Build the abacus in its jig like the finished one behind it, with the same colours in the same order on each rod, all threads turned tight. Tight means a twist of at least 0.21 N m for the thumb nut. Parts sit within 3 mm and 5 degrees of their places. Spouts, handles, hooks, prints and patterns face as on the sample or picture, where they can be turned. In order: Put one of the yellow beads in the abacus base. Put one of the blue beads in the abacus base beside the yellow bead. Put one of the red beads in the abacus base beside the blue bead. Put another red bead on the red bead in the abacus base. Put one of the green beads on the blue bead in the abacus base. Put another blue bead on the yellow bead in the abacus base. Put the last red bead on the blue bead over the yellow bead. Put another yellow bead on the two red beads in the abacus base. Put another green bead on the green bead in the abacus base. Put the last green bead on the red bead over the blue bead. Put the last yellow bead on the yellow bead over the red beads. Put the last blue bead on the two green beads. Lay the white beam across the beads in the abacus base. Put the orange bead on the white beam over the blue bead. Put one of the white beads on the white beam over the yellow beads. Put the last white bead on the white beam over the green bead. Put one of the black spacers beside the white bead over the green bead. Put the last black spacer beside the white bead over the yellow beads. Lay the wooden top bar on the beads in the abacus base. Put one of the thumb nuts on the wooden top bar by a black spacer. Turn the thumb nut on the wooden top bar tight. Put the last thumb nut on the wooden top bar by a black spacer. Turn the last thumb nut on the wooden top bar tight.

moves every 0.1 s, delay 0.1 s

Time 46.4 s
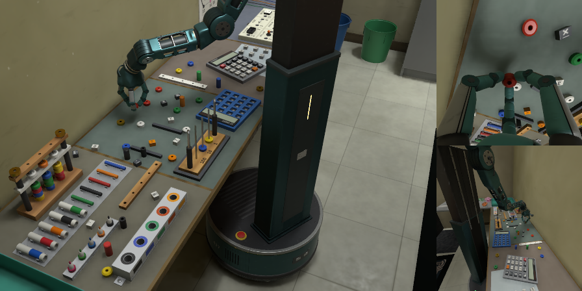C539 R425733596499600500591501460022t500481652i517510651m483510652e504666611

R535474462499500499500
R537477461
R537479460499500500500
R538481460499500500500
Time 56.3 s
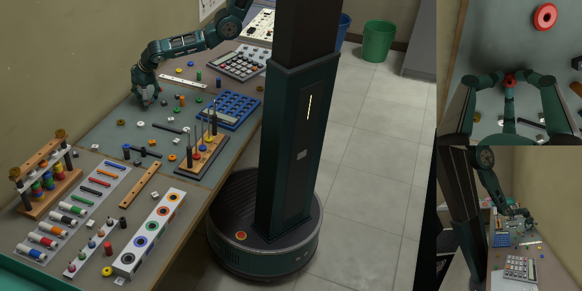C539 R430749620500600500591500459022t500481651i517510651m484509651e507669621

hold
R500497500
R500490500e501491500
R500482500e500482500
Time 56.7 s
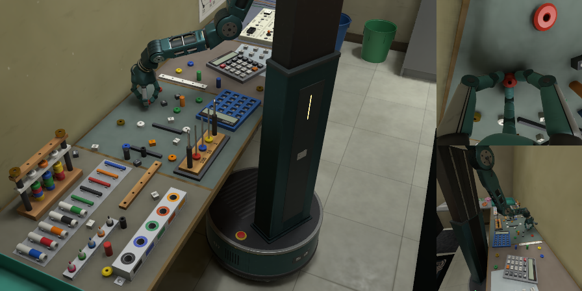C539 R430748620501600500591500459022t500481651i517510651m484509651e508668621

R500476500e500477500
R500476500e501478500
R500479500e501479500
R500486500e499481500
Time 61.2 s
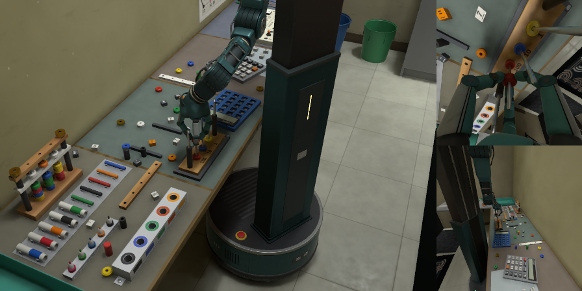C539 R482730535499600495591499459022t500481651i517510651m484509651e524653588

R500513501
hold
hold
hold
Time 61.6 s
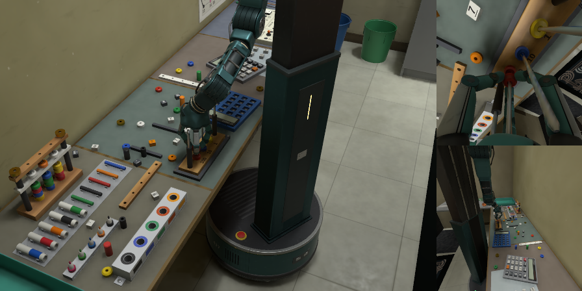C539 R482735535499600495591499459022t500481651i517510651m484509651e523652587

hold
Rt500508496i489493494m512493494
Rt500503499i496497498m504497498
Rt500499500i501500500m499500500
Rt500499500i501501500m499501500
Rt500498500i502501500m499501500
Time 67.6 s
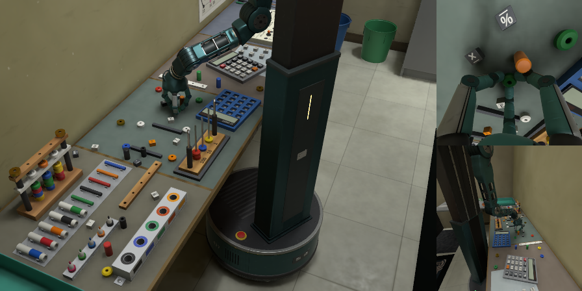C539 R460749609500600500587500450022t500481651i517510651m483510651e531662622

hold
R500486500
R501471498
R504459490
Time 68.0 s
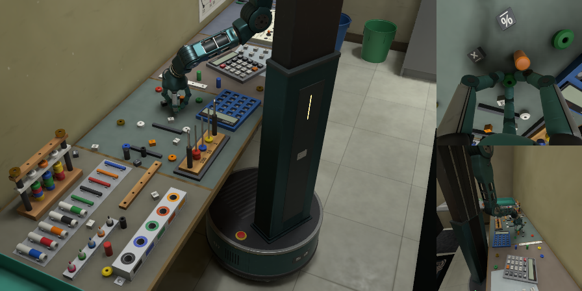C539 R460743608500600500587500450022t500481651i517510651m483510651e533662623

R509455480500499500500
R515459466500498500500
R519467456500498499500
R520472451500498499500
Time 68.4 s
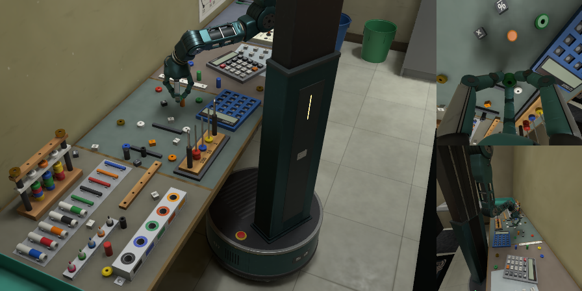C539 R466727596500600500588500452022t500481651i517510651m483510651e537663623

R520474449500497499500
R521475448
R522475448500498499500
R521475448500497500500
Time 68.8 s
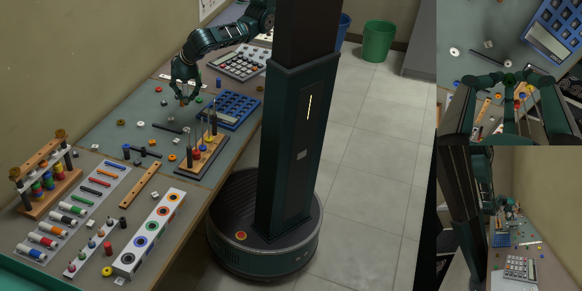C539 R475716576500600500589500455022t500481651i517510651m483510651e533662618

R521476448500497500500
R522477448500498499500
R521480450500498499500
R517492458500498499500
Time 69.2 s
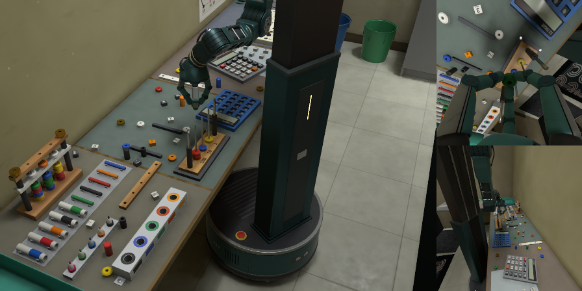C539 R484707555500600501591501458022t500481651i517510651m483510651e530660605

R513503469499498499500
R508506483
hold
hold
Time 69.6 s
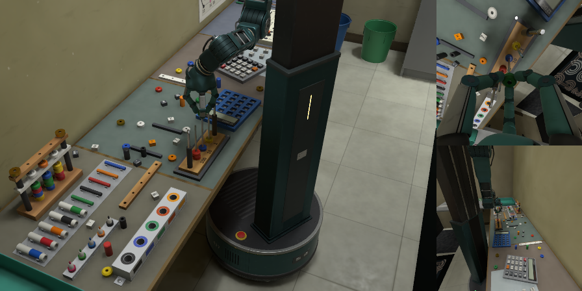C539 R487708546500600500592500460022t500481651i517510651m483510651e529658599

hold
hold
hold
R499505500
R499510500
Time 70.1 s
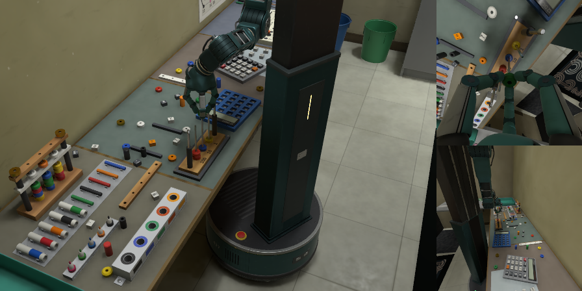C539 R487708546500600500592500460022t500481651i517510651m483510651e529658599

R499514500
R499517500
R500526500
R500535500
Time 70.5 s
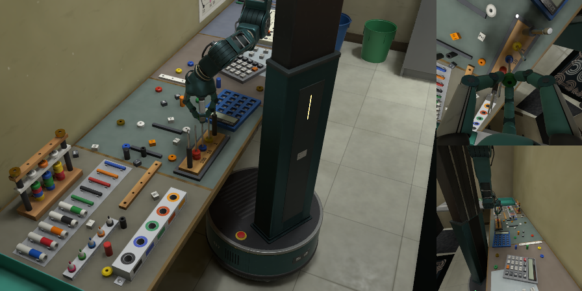C539 R487714546501600500592500460022t500481651i517510651m483510651e529658600

R500541500
R500541500
R500534501
R500525501
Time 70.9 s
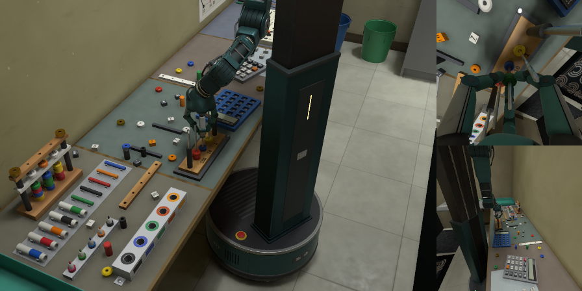C539 R487731546501600500591500460022t500481651i517510651m483510651e528657597

R500513500
hold
hold
hold
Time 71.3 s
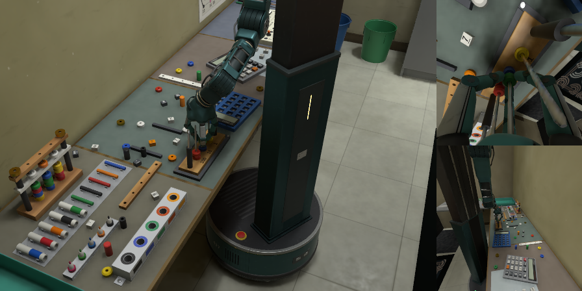C539 R487736546501600500591500460022t500481651i517510651m483510651e528657597

Rt500506497i492495496m508495496
Rt500499500i499500500m501500500
Ri501500500m499500500
Rt500499500i501501500m499501500
Rt500498500i502501500m498501500
Rt500497500i502501500m498501500
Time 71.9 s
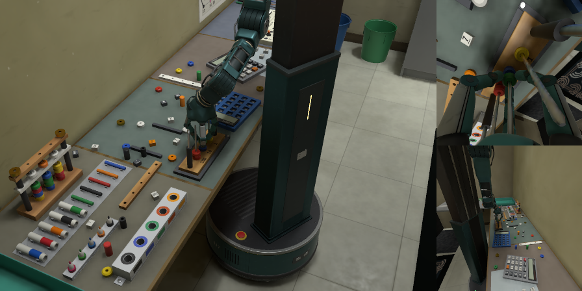C539 R487736546500600500591500460027t500479652i519511652m481511652e528657597

Rt500497500i503502500m497502500
Rt500497500
Rt500497500
Ri502501500m498501500
hold
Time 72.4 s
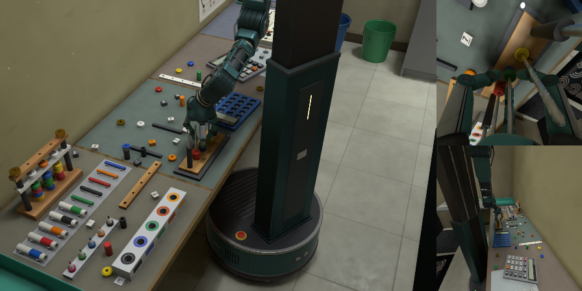C539 R487736546500600500591500460035t500474652i522513652m478513652e528657597

Rt500499501
R500493500m499500501
R500480500
R500464500
R500451501
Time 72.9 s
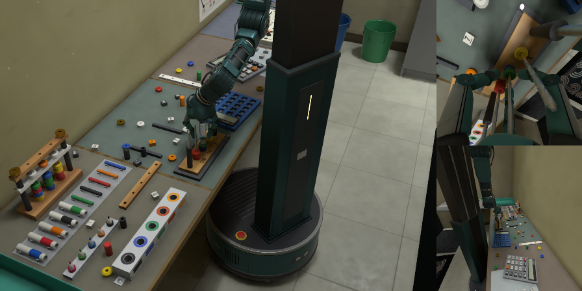C539 R487730546500600500591500460037t500473653i523513652m477514653e529658599

R500445504
R499444508500501500500
R497457522501502500500
R495478541501504500500
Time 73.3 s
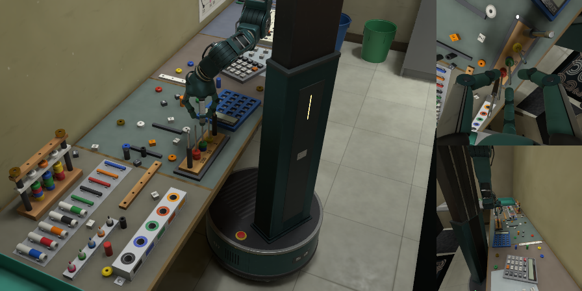C539 R487708548500600499591500459037t500473653i523513652m477513653e530659602

R494495555501506500500
R494504560500506500500
R493507560500506500500
R493509560501506500500
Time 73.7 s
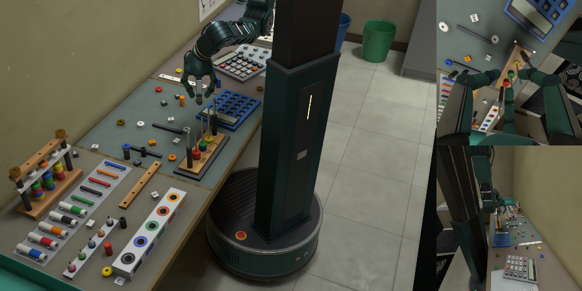C539 R484706570500600499588500452037t500473653i523513652m477513653e535662618

R493509559501506500500
R493509558501506500500
R493509558501506501500
R493509559501506501500
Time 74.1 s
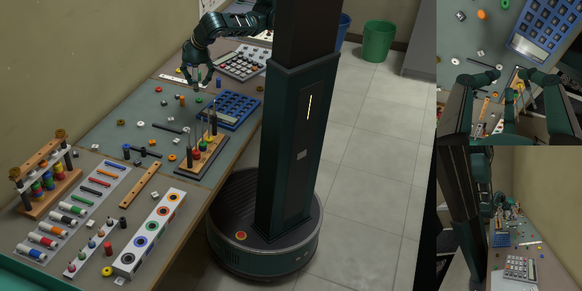C539 R481710594501600500583499445037t500473653i523513652m477513653e545663629

R494509559500505501500
R493509559500505500500
R493510558501506500500
R493510558501506501500
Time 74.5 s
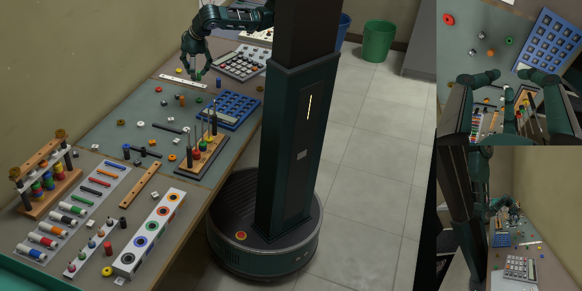C539 R478713619501600499579499439037t500473653i523513652m477513653e554662630

R493509559501506501500
R492509560501506500500
R492509559501506500500
R492509559501505501500
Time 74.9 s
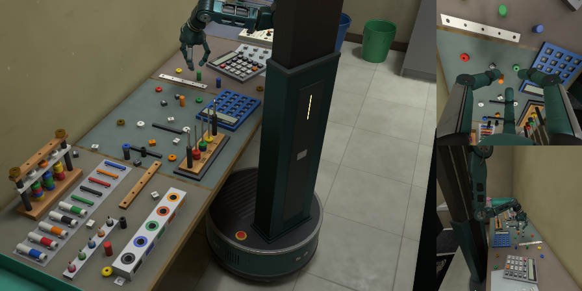C539 R475717643501600499573499432037t500473653i523513652m477513653e552662623

R492510560501505501500
R491510560501506500500
R492512559501506500500
R492514558501506500500
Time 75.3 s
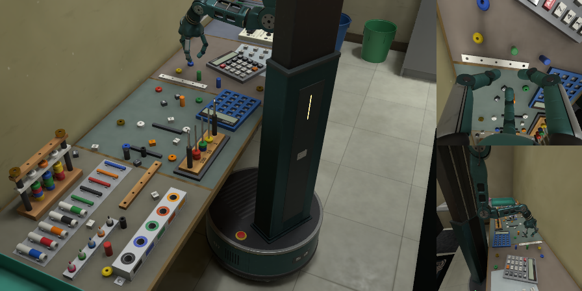C539 R472721667500600499567499426037t500473653i523513652m477513653e541663625

R492518557501506500500
R492520556501505500500
R493523550501504500500
R495524539501504500500
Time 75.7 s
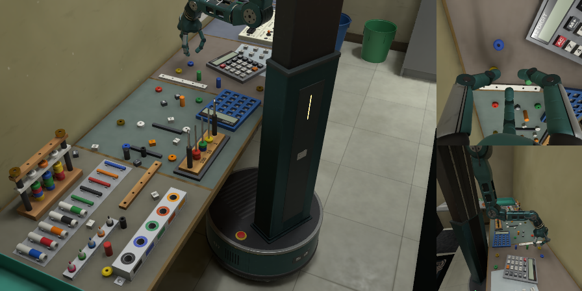C539 R469729690500600499561499421037t500473653i523513652m477513653e528661636

R497520524
R498510510
hold
hold
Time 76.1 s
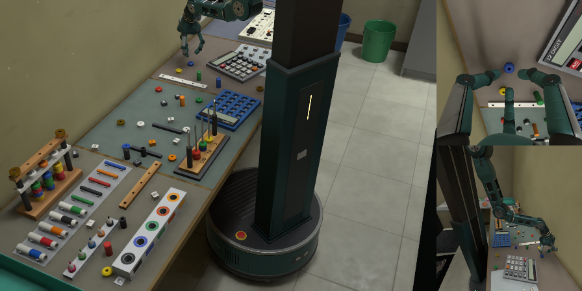C539 R468735699500600500559500419037t500473653i523513652m477513653e524660641

hold
hold
hold
R500511500
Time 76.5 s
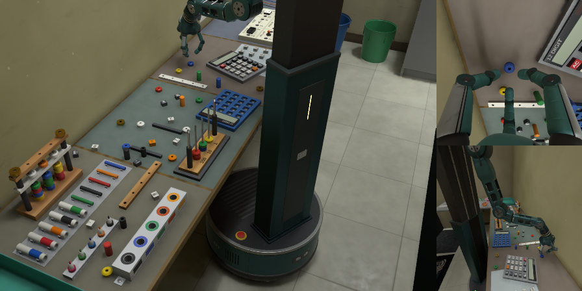C539 R468735698500600500559500419037t500473653i523513652m477513653e524660640

R501521499
R501525499
R500523500
R500520500
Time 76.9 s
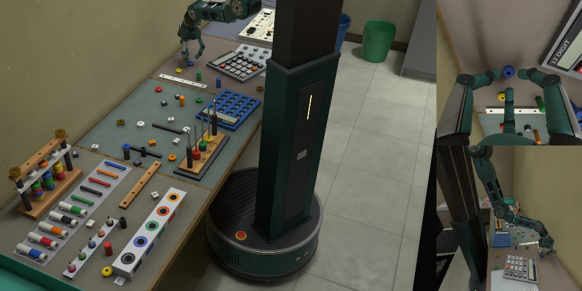C539 R468743698500600500559500419037t500473653i523513652m477513653e522659643

R500517500
R500510500
hold
hold
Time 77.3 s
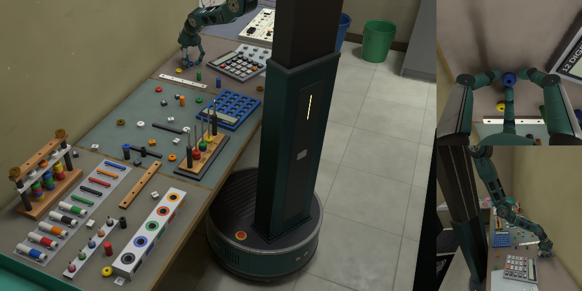C539 R468749698500600500559500419037t500473653i523513652m477513653e520658645

Rt500504500i499499501m503498500
Rt500506500i497498501m505497500
hold
Rt500505500i495497500m505497500
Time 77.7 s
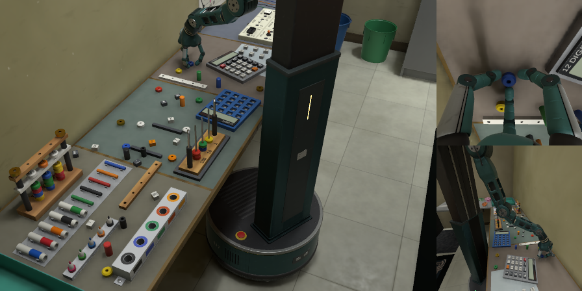C539 R468749698500600500559500419031t500477653i522512653m480512653e520658644

Rt500501499i497498499m502499499
Rt500505498i493496497m506496497
Rt500510496i487493494m513493494
R499500500t500515494i483490491m518490491
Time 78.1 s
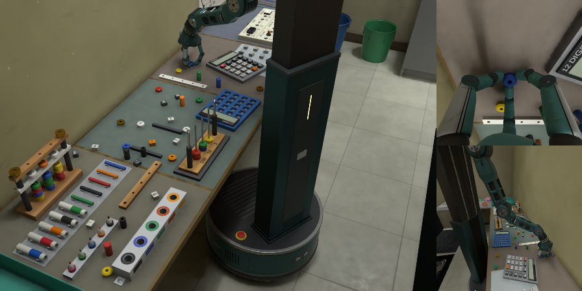C539 R468749698500600500559500419024t500480652i518511652m483510652e520658644

Rt500514494i483490491m517490491
hold
R500500500t500512494i484491491m515491491
Ri485491492m515491492
hold
R500498500
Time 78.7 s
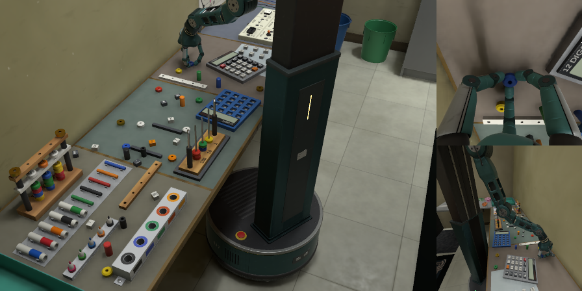C539 R468749698500600500559500419022t500482652i518510652m484509652e520658645

R500486500
R500473498
R502461489500499500500
R504456476500497500500
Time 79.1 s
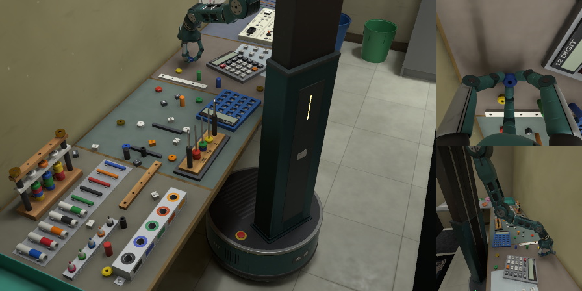C539 R468740697500600500560500420022t500482652i518510652m484509652e524660640

R507460462500496500500
R508467453500495499500
R509474447500494499500
R508479445500493500500
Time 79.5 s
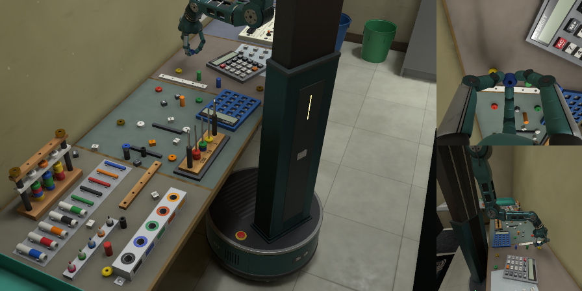C539 R471725679500600501565501424022t500482652i518510652m484509652e537663628

R509484443500493500500
R509487443500494499500
R509488442500494499500
R509489442499494499500
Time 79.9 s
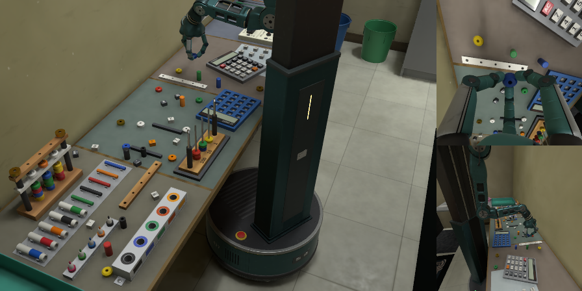C539 R475719656500600503572502430022t500482652i518510652m484509652e550662622

R509490441499494499500
R509491441500494499500
R509490442500494499500
R509490442500494499500
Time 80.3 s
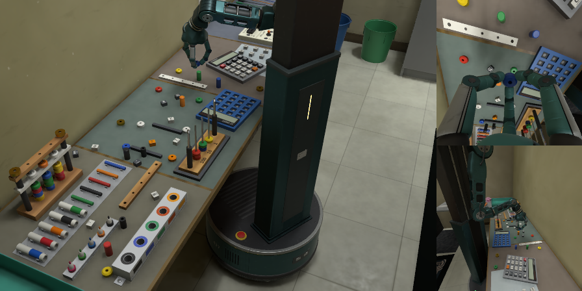C539 R479714632501600503577501437022t500482652i518510652m484509652e557661628

R508490441500494499500
R508490441500494499500
R508490441500494499500
R508490440500494499500
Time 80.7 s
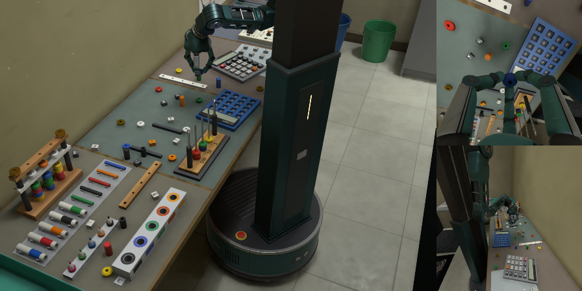C539 R483710609501600505583502444022t500482652i518510652m484509652e551662633

R508490440500494499500
R509490440499494499500
R509490440499494499500
R509491441500494499500
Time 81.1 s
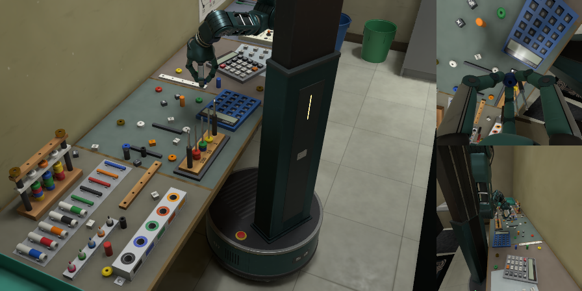C539 R487706585501600505587501451022t500482652i518510652m484509652e540663625

R509494441500494499500
R509498443499494499500
R509506452499495499500
R508513466499497499500
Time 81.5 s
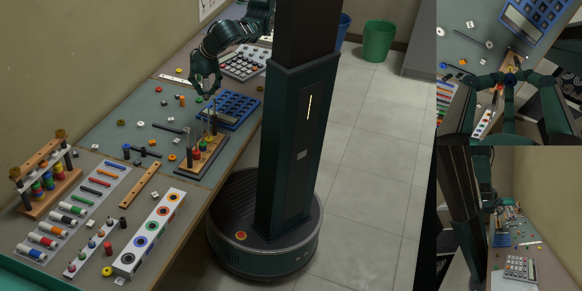C539 R491705562502600506591501458022t500482652i518510652m484509652e533661610

R505511482
hold
hold
R499500501
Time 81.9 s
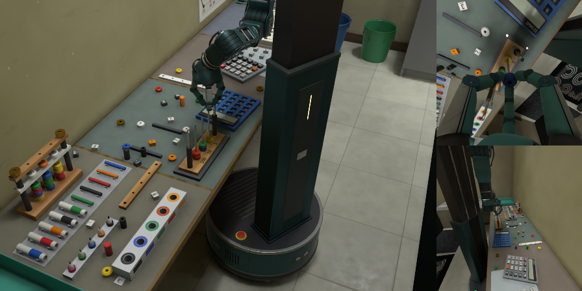C539 R492708557502600505591500459022t500482652i518510652m484509652e532661607

hold
hold
hold
R499504499500499500500
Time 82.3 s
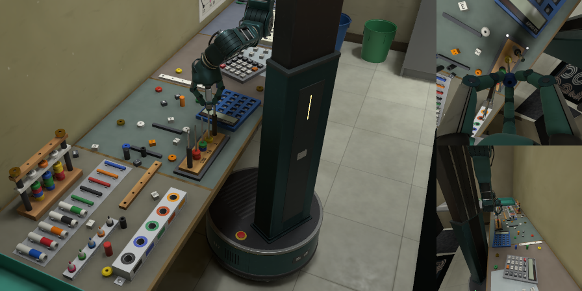C539 R492708557502600505591500459022t500482652i518510652m484509652e532661607

R499508499
R499511499500499500500
R499513499
R500522500
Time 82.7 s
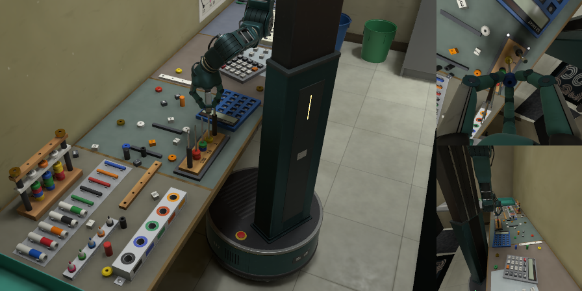C539 R492712557502600505592500460022t500482652i518510652m484509652e532661607

R500533500
R500542500500500500500i484490491m515490491
R499544500
R500538500
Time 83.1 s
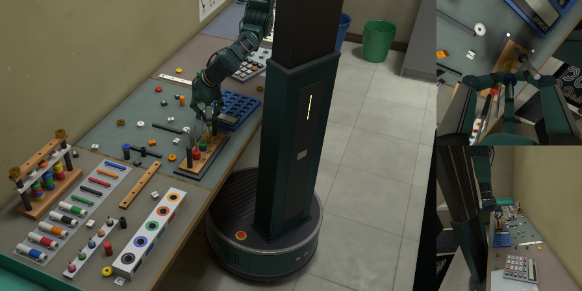C539 R492728557503600505592500460022t500482652i518510652m484509652e532660607

R500528501
R500515501
hold
hold
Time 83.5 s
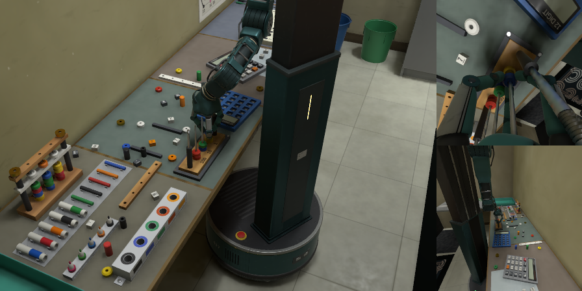C539 R492735557502600505592500460022t500482652i518510652m484509652e531660606

hold
Rt500507497i492495496m508495496
Rt500501500i499500500m501500500
Rt500499500i501500500m499500500
R500500500t500498500i501501500m499501500
Rt500498499i502501499m499501499
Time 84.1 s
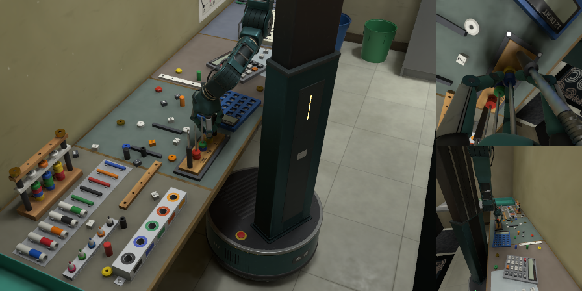C539 R492735557502600505592500460025t500480652i519511652m482510652e532660606

Rt500497500i502501500m498501500
Rt500495500i504502500m495503500
hold
Rt500496500m497502500
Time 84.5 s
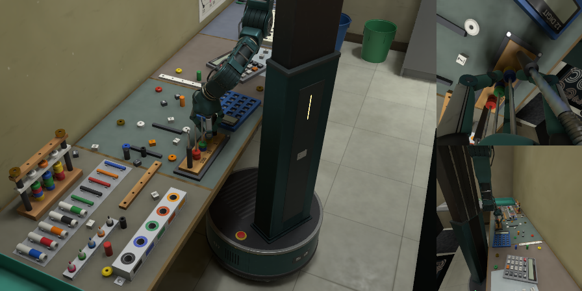C539 R492735557502600505592500460032t500476652i522512652m479512652e532660606

hold
hold
hold
R500492500
R500479500
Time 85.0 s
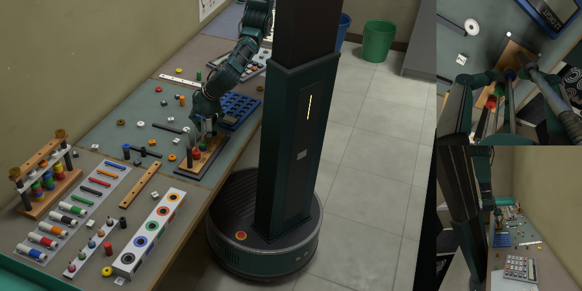C539 R492735557502600505592500460037t500473652i523513652m477513652e532660606

R500464500
R499451500
R498444503
R495443507
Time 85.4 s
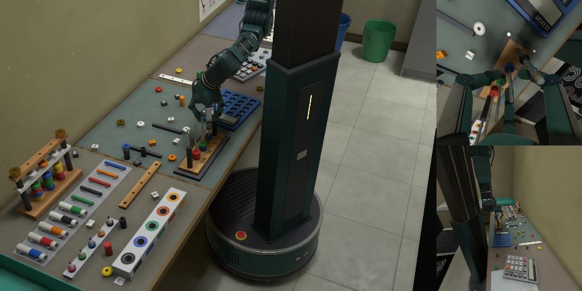C539 R491719557502600505592500460037t500473652i523513652m477513652e532661608

R488457519
R478479535
R471500547
R469510551500501500500
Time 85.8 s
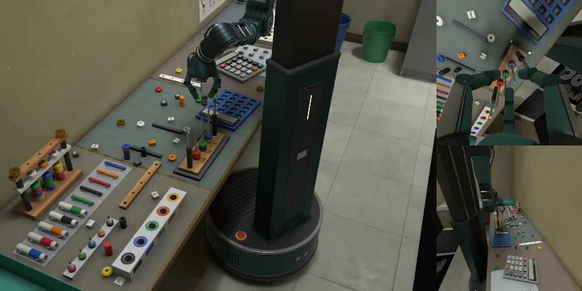C539 R485705567502600505592500460037t500473652i523513652m477513652e533662614

R470514551
R471515551499500501500
R471516550
R471516550499500502500
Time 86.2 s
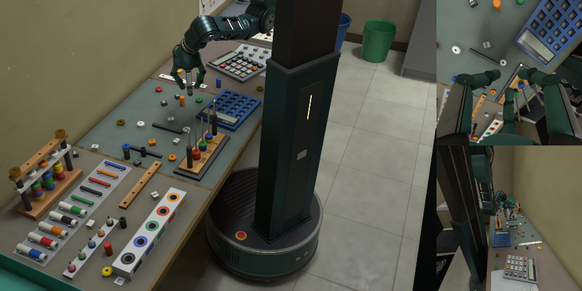C539 R472710588503600503591499460037t500473652i523513652m477513652e536663622

R471517550
R471517551499500501500
R471517550499500501500
R470516550
